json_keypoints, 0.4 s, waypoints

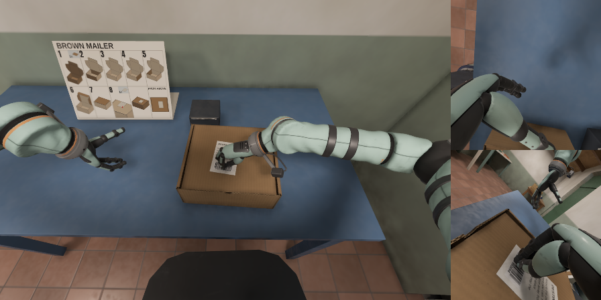R 400 -9 122, 3 29 -96, 10 95 29, 0, tips 11 39 103, 18 41 105, 3 42 105. L 428 273 188, 71 -50 -50, 41 -29 87, 81, tips 12 10 103, 18 -89 104, 3 -90 105. Base. Head -2 49. Camera 117 -1 593, 59 -2 -81, -3 -100 0
{"right": {"points": [396.0, -44.2, 236.5, 398.7, -18.5, 118.9, 400.6, 0.5, 124.8], "thumb": [10.8, 38.6, 102.9], "index": [18.1, 41.0, 104.8], "middle": [3.0, 42.1, 105.2]}, "left": {"points": [343.5, 333.1, 248.0, 448.5, 258.1, 231.7, 407.6, 287.2, 144.5], "thumb": [12.4, 9.8, 103.4], "index": [18.0, -89.1, 104.2], "middle": [3.5, -89.8, 105.5]}, "base": [0.0, 0.0, 0.000], "head": [-0.029, 0.851]}

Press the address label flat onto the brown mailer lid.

{"right": {"points": [397.0, -33.6, 251.4, 398.8, -18.9, 131.9, 401.4, 0.8, 136.1], "thumb": [13.8, 44.2, 101.0], "index": [17.1, 35.5, 102.3], "middle": [3.5, 38.2, 103.4]}, "left": {"points": [344.0, 333.0, 247.9, 449.0, 258.0, 231.6, 408.1, 287.1, 144.4], "thumb": [12.5, 10.2, 103.6], "index": [18.0, -89.1, 104.4], "middle": [3.5, -90.0, 105.5]}, "head": [-0.028, 0.849]}
